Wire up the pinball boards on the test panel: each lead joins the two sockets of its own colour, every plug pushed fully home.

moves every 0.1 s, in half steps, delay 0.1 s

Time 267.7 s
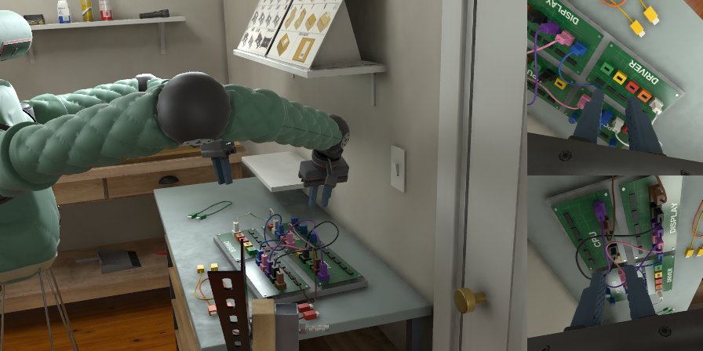C517 R526630612487591538405499470027e470544486 L464631671513598487433519572026e382574780

R441490545506500502503 L461498603484492514500
R441492547508502503500 L461496603484492514500
R441494547508502503503e513498524 L462496601487494512500e411514534
R444492544508500501500e513494528 L463498597487494512500e418510528
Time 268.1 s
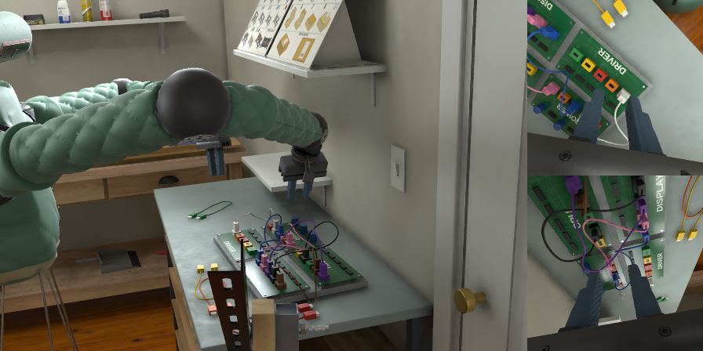C517 R514629622486589543404499471033e470542488 L456630694505597476428520566026e358578791

R444492544508500501503e513498528 L463498597486492514500e424512522
R442494543506502502500e515504529 L462498601486492514500e426514518
R444494544506502502503e514500531 L463500597486494514500e435512515
R445494542508502503500 L465510592488494515500
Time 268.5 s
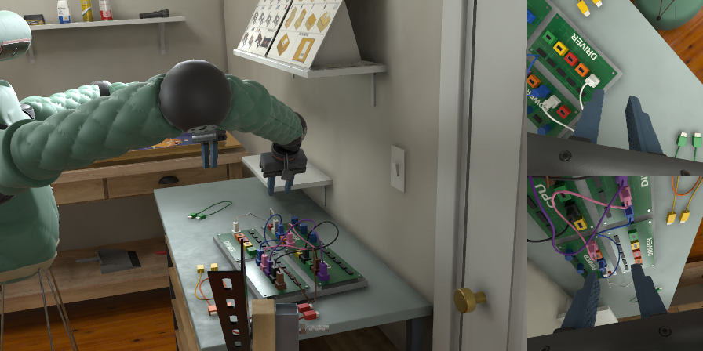C517 R503628631486587547404499472039e471540491 L449631714497594467423519560026e343580795

R445494542508500503503 L466524588488492515500
R445492542508500503500 L468542582488492515500
R445492542508502501503 L470554578488494515500
R445492542508502501500 L468558576488494515500e480516501
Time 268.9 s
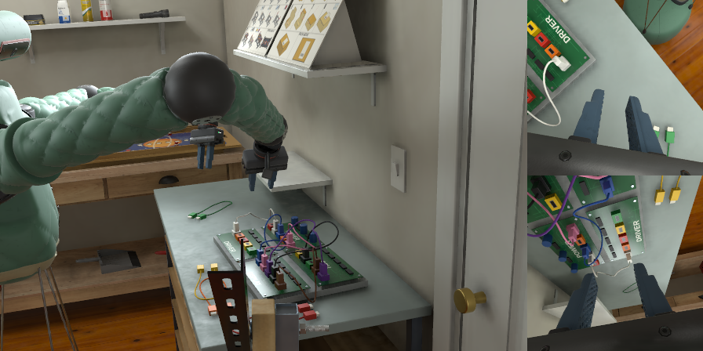C517 R490627643485584552404500473045e472537497 L441640736488589456417515554026e327585797

R445492542508500503500 L468560578488494515500
R445492542508500503500 L470560576488494515500
R445492540506502502504 L470560576488494515500
R452494534506502502500 L470562576490494516500
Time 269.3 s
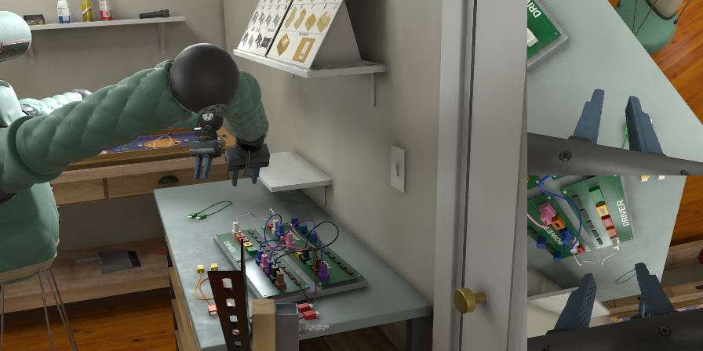C517 R479626652484581556404500473049e474535502 L436652751481583448414511549026e322587797

R460494528506500502500 L469562574489494517500
R473496516 L471564568490494516500e524518498
R484496509 L476570561490496516500
R491498501502500501500 L480572548491496514500
